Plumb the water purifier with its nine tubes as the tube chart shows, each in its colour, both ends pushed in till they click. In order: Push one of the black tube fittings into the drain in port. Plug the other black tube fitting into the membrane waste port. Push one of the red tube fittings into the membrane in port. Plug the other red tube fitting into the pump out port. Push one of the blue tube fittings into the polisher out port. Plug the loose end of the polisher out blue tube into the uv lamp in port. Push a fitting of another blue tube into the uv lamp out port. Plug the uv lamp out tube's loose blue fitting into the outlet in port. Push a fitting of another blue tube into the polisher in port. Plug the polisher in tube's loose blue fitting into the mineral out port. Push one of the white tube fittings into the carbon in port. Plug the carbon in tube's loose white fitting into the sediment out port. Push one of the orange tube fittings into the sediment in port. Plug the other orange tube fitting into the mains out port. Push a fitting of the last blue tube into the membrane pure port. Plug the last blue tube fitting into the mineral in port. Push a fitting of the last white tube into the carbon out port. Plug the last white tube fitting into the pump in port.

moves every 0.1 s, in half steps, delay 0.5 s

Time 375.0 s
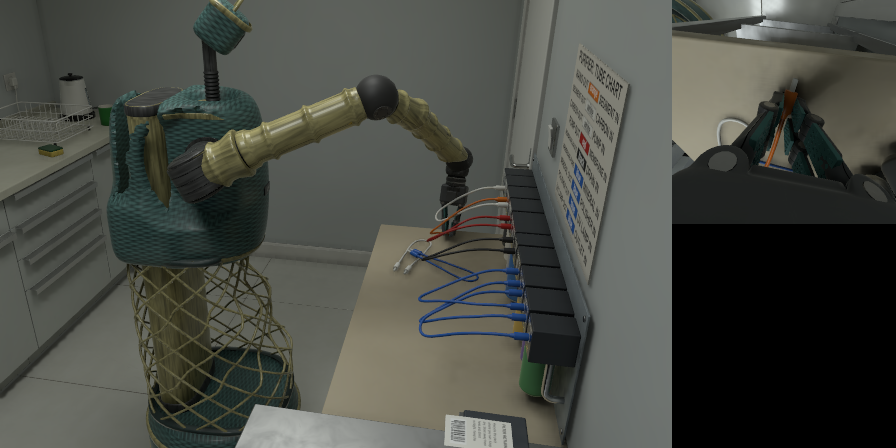C525 R590711697489596473592500461013e524591641

R507408499513554490500e471446467
R506406503511556489500e466442474
R507406504511556486500e461440480
R508408503510554485500e456440487
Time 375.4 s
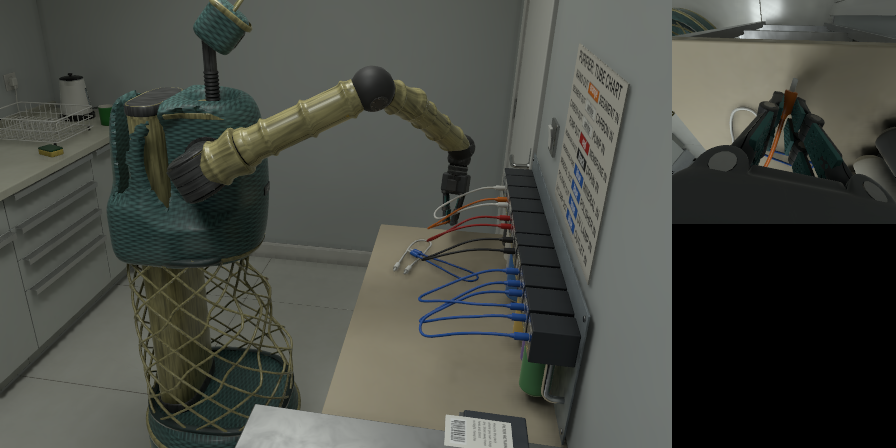C525 R590699697488597477587500451013e521585640

R510406499509554486500e455440494
R514410500506554486500e456442504
R524420499504554484500e462450515
R544438496503554483500e474468528
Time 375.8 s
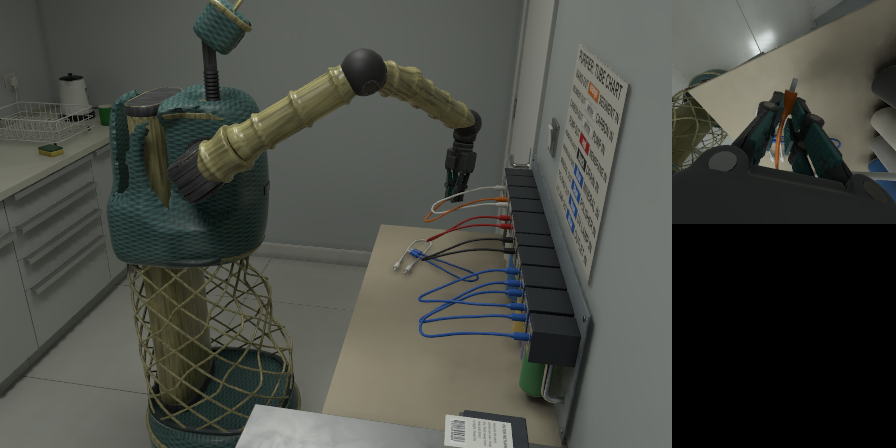C525 R592679697489599492559500419013e515573632

R562456495500552483500e490488538
R568484492499544484500
R561512494499534487500
R544540493499518493500
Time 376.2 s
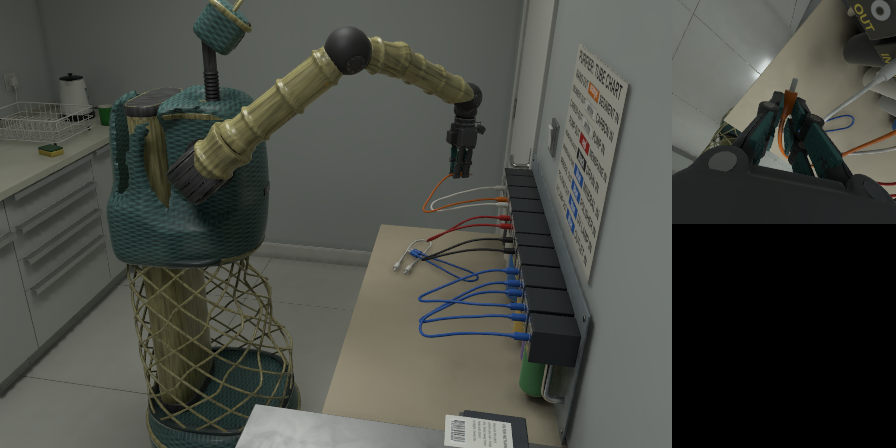C525 R596657697501600500516500401013e503557632

R528554495
R518556496
R513548499
R506528500500500500500
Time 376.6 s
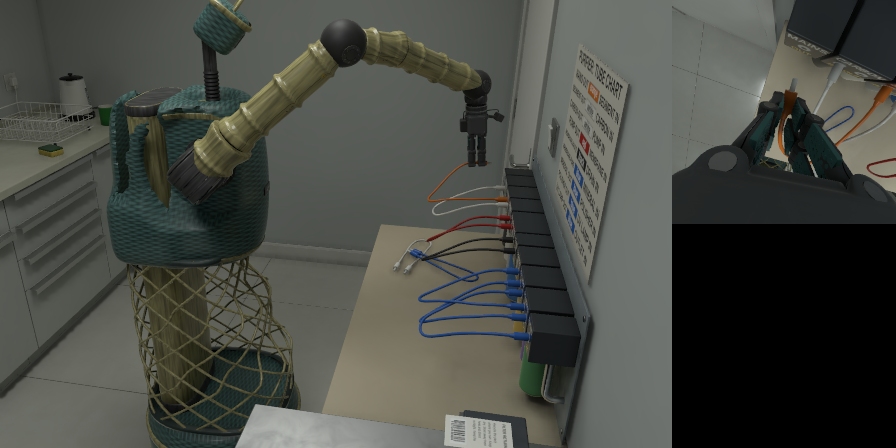C525 R609652696511599498482500402013e503558640

hold
hold
R500498500
hold
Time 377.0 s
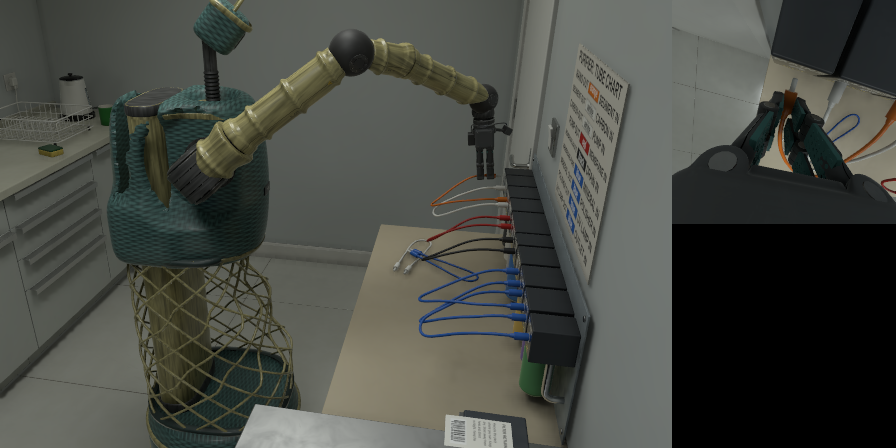C525 R614664695512599497480500402013e508564643

hold
R504500499
R507502496
R510502496
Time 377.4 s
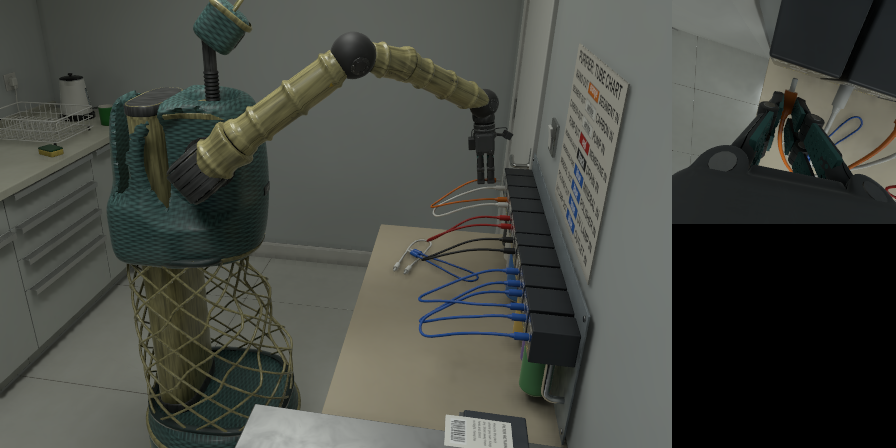C525 R614665695512599497480500402013e508564643

R511502497
R513500499
R513500499
R517500497
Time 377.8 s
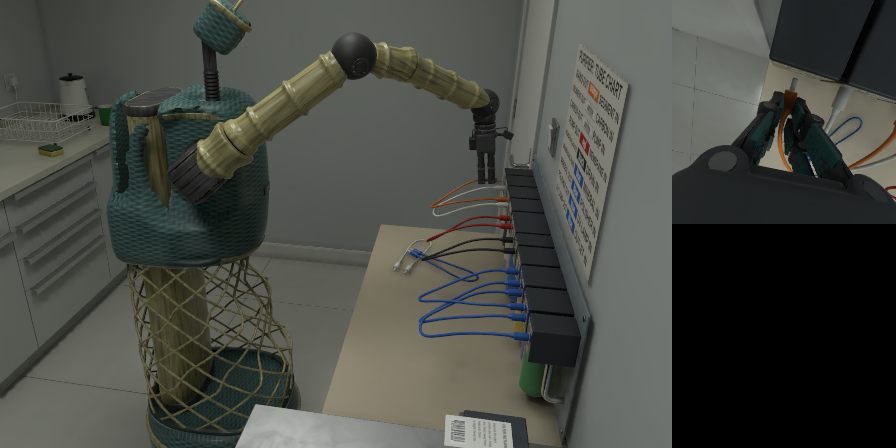C525 R615665695512599497480500402013e509565643

R526500495
R533500493
R537500492e516524496
R537502492
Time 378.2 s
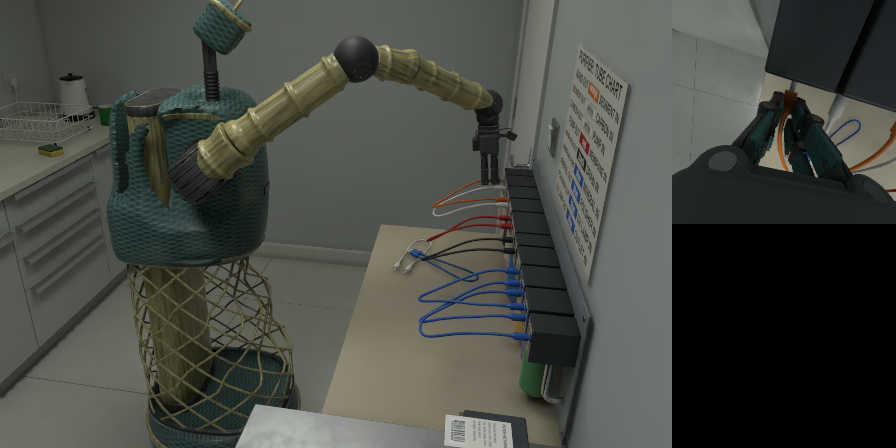C525 R618665694511599497480500402013e511567643

R526500495
R510500499
R496500501
R493500501
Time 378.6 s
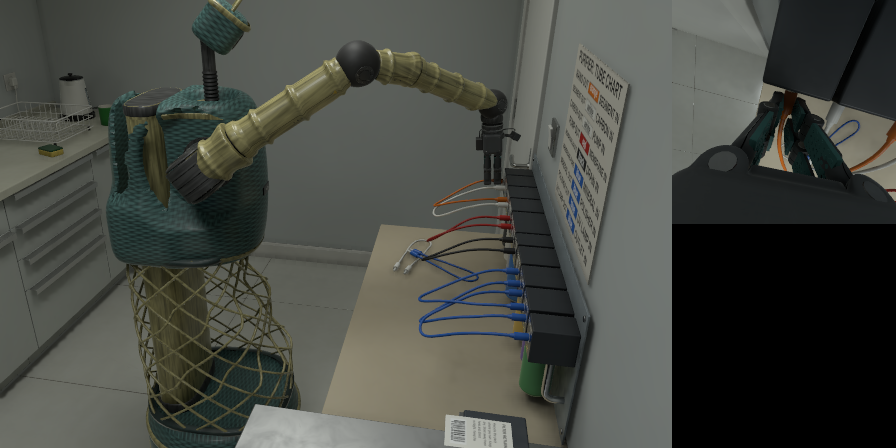C525 R620665693509600497479499402013e513572643

hold
hold
R499498501500500500500
hold
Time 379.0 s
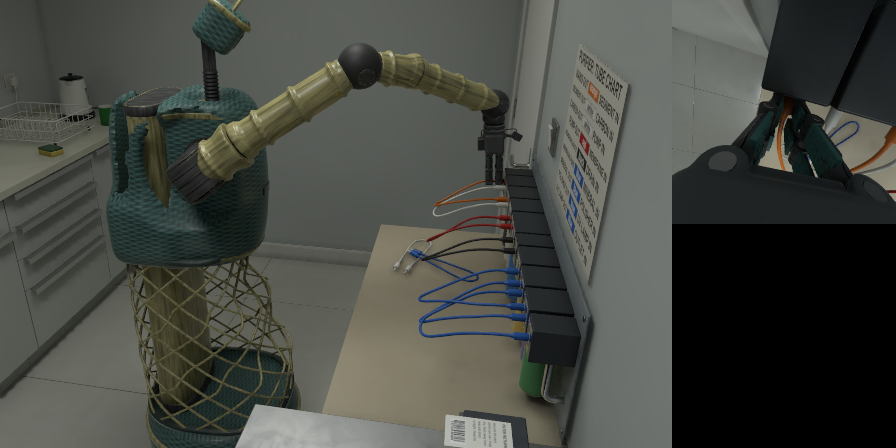C525 R621665693509600498480500402013e513571643

hold
hold
R499498501
hold
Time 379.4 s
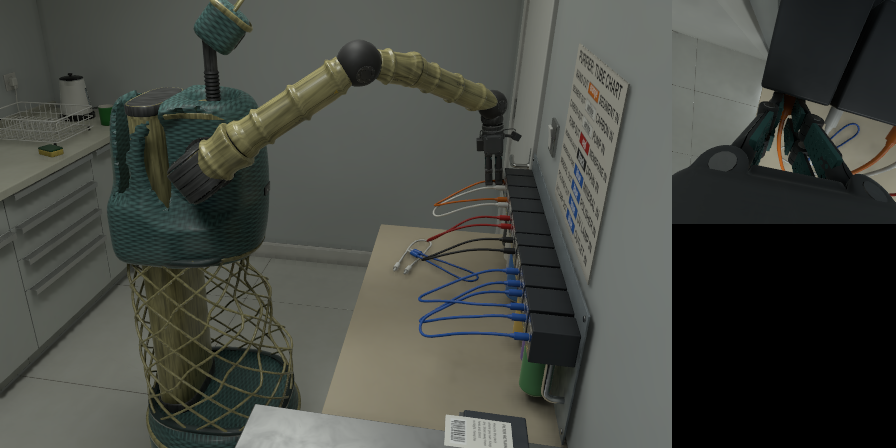C525 R620665693511599498480500402013e512569643

hold
hold
R499500501500500500516
hold
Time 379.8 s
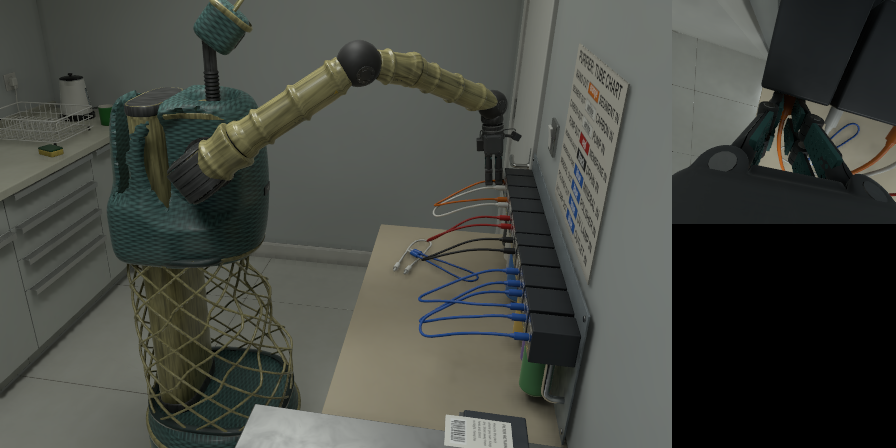C525 R620665693511599498480500402013e512569643

hold
hold
R499492499
R490468501
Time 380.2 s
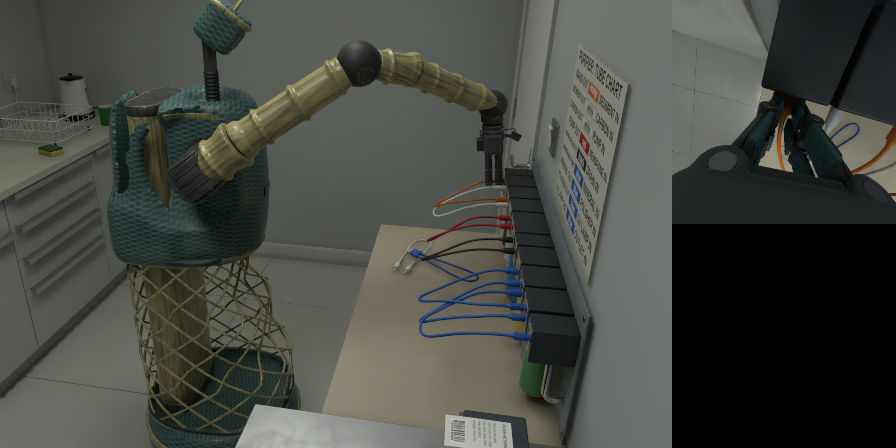C525 R620665693511599498480500402013e512569643

R476446501500496500500
R456436492500484500500
R435440482500468500515
R418464471500452503500e453444420
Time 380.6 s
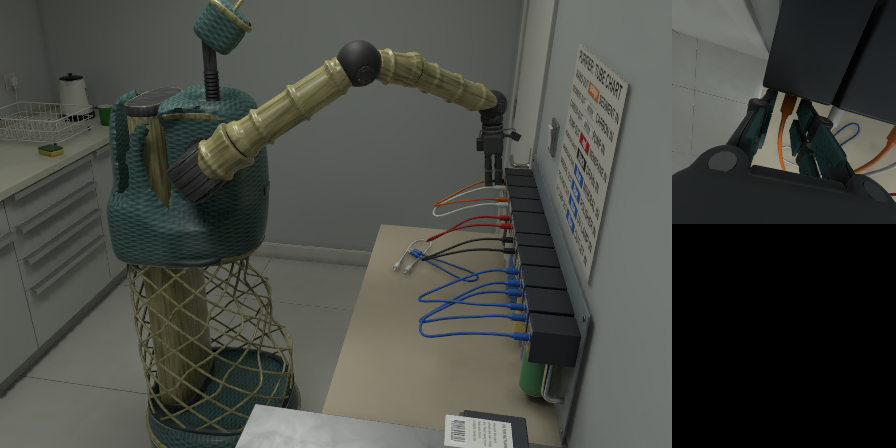C525 R620665694511599498480500402029e512569643

R409486464500442503500e455456402
R406496461500438503500e456466398
R401496462499436504500e457474399
R400496463499436504500
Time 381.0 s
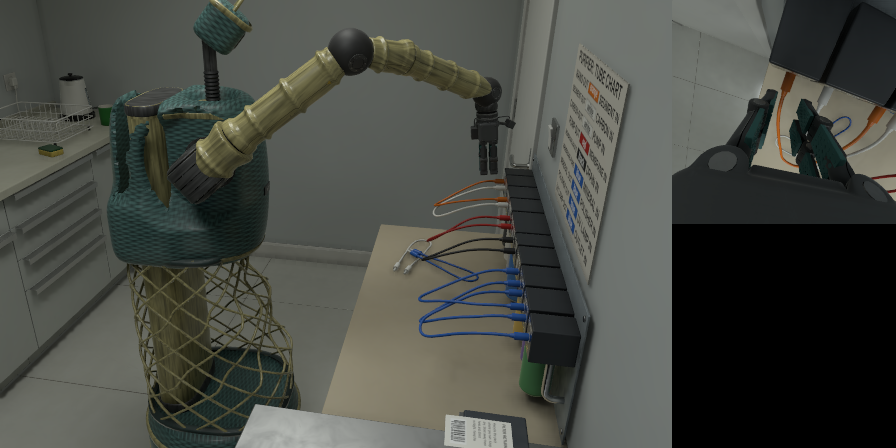C525 R613654693512599499489500401029e507562640

R403498463499438504500
R403500461499436504500
R406504461499434504500e464510401
R411516461497432506500e477524402
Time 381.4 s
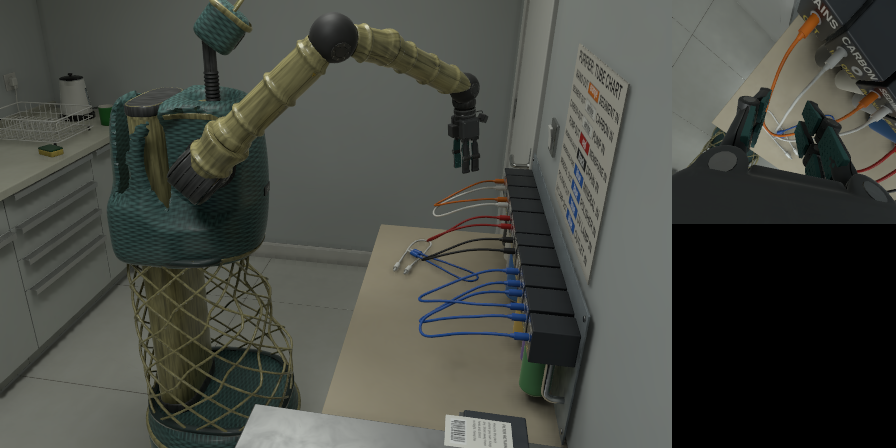C525 R591650684511599504537499407044e493549615

R423534461497428506500
R440556464497426503500
R455574468497428503500
R471588473497430503500e532564449
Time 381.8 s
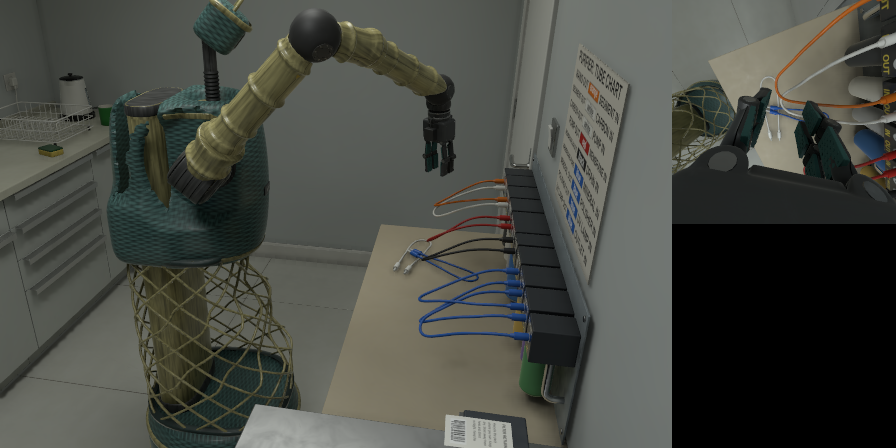C525 R569650675507599507576499436044e484548595

R485598476497434503500e540570458
R493602476497436503500e543570469
R496600479497438500500e540568475
R502598479499436499500e538568479
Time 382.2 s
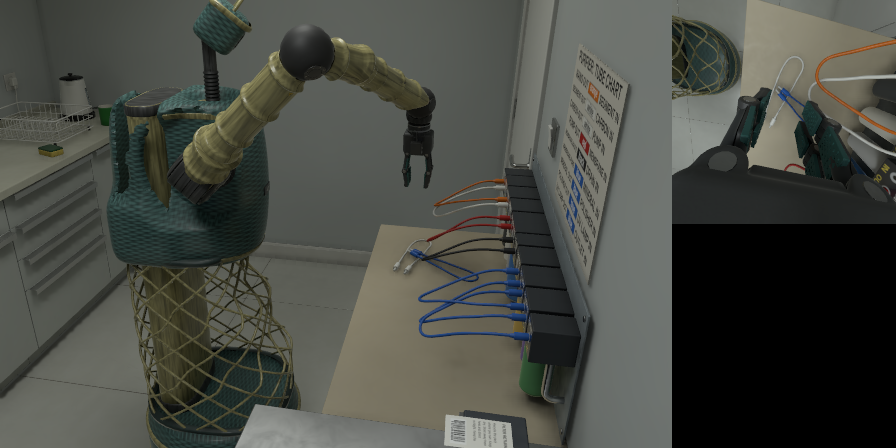C525 R556659668503600507598499478044e482553581

R510592479499440499500e538566488
R529578481499460499500e535558493
R540562484499480499500
R543544486500492500500
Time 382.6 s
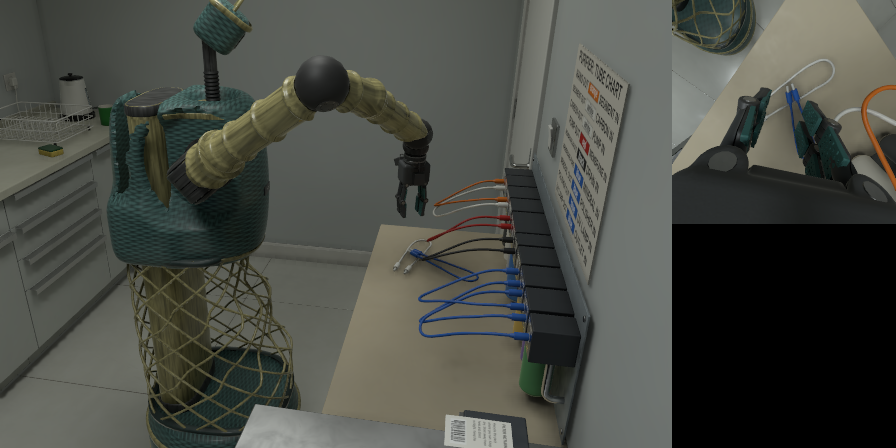C525 R553680662498600506596501529044e490568572

R538528491500498500500
R521514496
R506502500
hold
